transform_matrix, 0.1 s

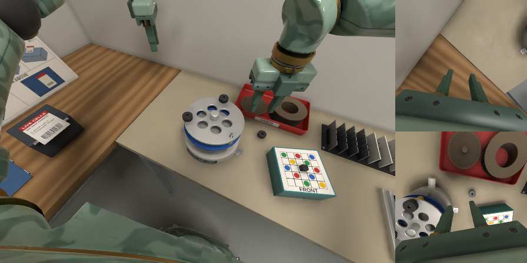R 514 -62 126, 0 1 -100, 26 -97 -1, 37. L 661 316 167, 1 0 -100, -93 -36 0, 37. Base. Head 17 56. Camera 205 21 407, 54 17 -83, 30 -95 0
right matrix: 0.966 0.258 0.001 0.514 0.258 -0.966 0.014 -0.062 0.005 -0.013 -1.000 0.126; gripper: 0.037
left matrix: 0.357 -0.934 0.006 0.661 -0.934 -0.357 -0.001 0.316 0.003 -0.005 -1.000 0.167; gripper: 0.037
base: 0.000 0.000 0.000
head: 0.302 0.972

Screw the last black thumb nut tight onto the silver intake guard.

right matrix: 0.738 0.675 -0.002 0.514 0.675 -0.738 0.005 -0.082 0.002 -0.005 -1.000 0.108
left matrix: 0.358 -0.934 0.006 0.661 -0.934 -0.358 -0.001 0.316 0.003 -0.005 -1.000 0.167
